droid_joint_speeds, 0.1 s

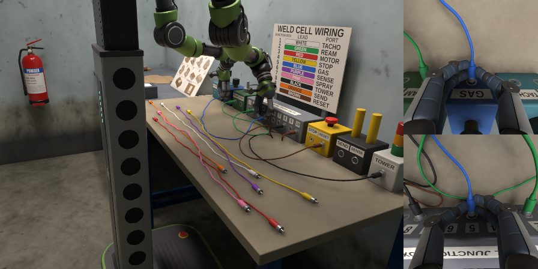R joints -39 21 54 -32 -99 -53, 462 12 48, -1 -1 -100, -6 100 0, 7, tips 0 -12 143, 12 13 146, -12 12 146. L joints 12 2 79 -40 -73 -97, 456 374 49, -1 0 -100, 7 100 -1, 7, tips 0 15 144, 12 -10 145, -12 -9 145. Torso joints 813. Base. Camera -262 -988 436, 38 85 -37, 92 -40 2

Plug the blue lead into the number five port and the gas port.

[0.01, 0.05, -0.07, 0.00, 0.02, 0.00, 1.00, 0.000, 0.000, 0.000, 0.000, 0.000, 0.000, 0.000, 0.000, 0.000, -0.01, 0.06, -0.08, 0.00, 0.01, 0.02, 1.00, 0.000, 0.000, 0.000, 0.000, 0.000, 0.000, 0.000, 0.000, 0.000, 0.000, 0.000, 0.000, 0.00]
